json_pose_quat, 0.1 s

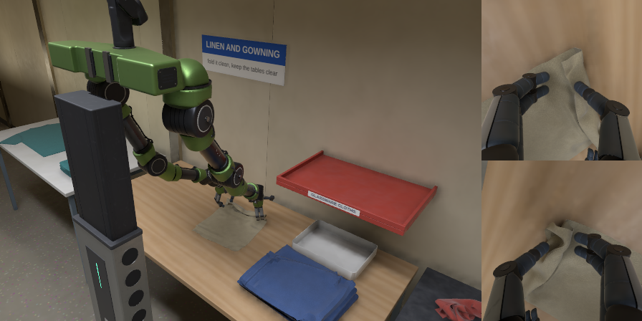R 680 -60 48, 28 3 -96, -73 -64 -23, 37, tips 0 -28 145, 12 27 146, -12 27 147. L 651 152 47, 27 4 -96, 87 -44 23, 37, tips 0 27 146, 12 -26 146, -12 -27 146. Base. Camera -600 -1007 1107, 69 58 -43, 65 -76 1
{"right": {"position": [0.680, -0.060, 0.048], "rotation": [0.074, -0.898, 0.416, -0.119], "gripper": 0.037, "thumb": [0.000, -0.028, 0.145], "index": [0.012, 0.027, 0.146], "middle": [-0.012, 0.027, 0.147]}, "left": {"position": [0.651, 0.152, 0.047], "rotation": [0.057, 0.838, 0.527, 0.127], "gripper": 0.037, "thumb": [0.000, 0.027, 0.146], "index": [0.012, -0.026, 0.146], "middle": [-0.012, -0.027, 0.146]}, "base": [0.000, 0.000, 0.000]}

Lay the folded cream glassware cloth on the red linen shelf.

{"right": {"position": [0.679, -0.060, 0.055], "thumb": [0.000, -0.028, 0.146], "index": [0.012, 0.027, 0.147]}, "left": {"position": [0.651, 0.152, 0.054], "thumb": [0.000, 0.028, 0.145], "index": [0.012, -0.027, 0.146]}}
